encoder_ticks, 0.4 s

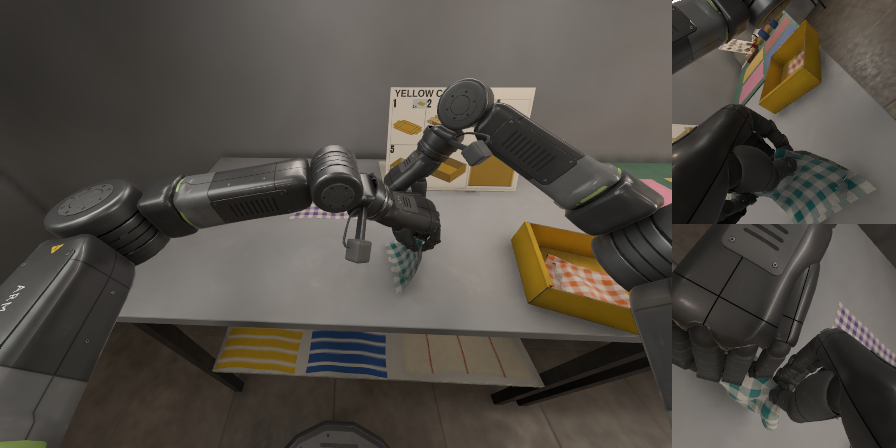R joints 100 32 -70 80 101 -93 -40, 539 -137 946, 0 -27 -96, 0 96 -27, 0, tips 17 40 124, 21 54 127, 6 50 127, -12 47 122, -27 48 110. L joints 100 19 -82 102 86 -46 -6, 454 -136 942, 20 -24 -95, -1 97 -25, 0, tips 18 -48 123, 21 -63 125, 2 -52 128, -13 -51 122, -28 -53 109. Torso joints 184. Base. Head 2 34. Camera 164 2 1270, 73 3 -69, 4 -100 -1
3180,2415,1250,2962,3195,988,1598,0,17,40,124,21,54,127,6,50,127,-12,47,122,-27,48,110,3188,2262,1115,3211,3027,1529,1976,0,18,-48,123,21,-63,125,2,-52,128,-13,-51,122,-28,-53,109,184,0,0,2048,2072,2435

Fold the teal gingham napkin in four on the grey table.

3170,2427,1250,2982,3193,995,1601,0,20,76,105,19,29,115,5,37,119,-12,47,122,-27,48,110,3184,2259,1109,3221,3009,1533,1994,0,21,-80,104,20,-46,119,5,-36,119,-13,-51,122,-28,-53,109,184,0,0,2048,2070,2435
